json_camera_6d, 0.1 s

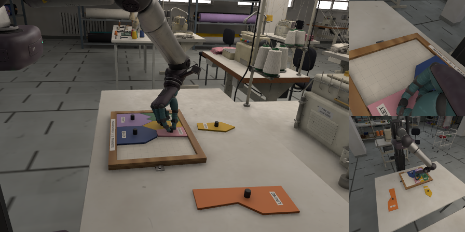R -12 37 886, 21 97 14, -72 25 -65, 2, tips 15 35 124, 16 60 125, 6 44 69, -10 40 61, -20 38 55. Base. Camera 427, 4 -91 -40
{"arm": {"position": [-0.012, 0.037, 0.886], "rotation": [0.665, -0.030, -0.747, -0.718, 0.250, -0.649], "gripper": 0.002, "thumb": [0.015, 0.035, 0.124], "index": [0.016, 0.060, 0.125], "middle": [0.006, 0.044, 0.069], "ring": [-0.010, 0.040, 0.061], "little": [-0.020, 0.038, 0.055]}, "base": [0.000, 0.000, 0.000]}

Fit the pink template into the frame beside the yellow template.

{"arm": {"position": [-0.012, 0.038, 0.889], "rotation": [0.664, -0.030, -0.747, -0.718, 0.250, -0.649], "gripper": 0.000, "thumb": [0.016, 0.047, 0.121], "index": [0.018, 0.049, 0.122], "middle": [0.006, 0.044, 0.069], "ring": [-0.010, 0.040, 0.061], "little": [-0.019, 0.038, 0.055]}, "base": [0.000, 0.000, 0.000]}
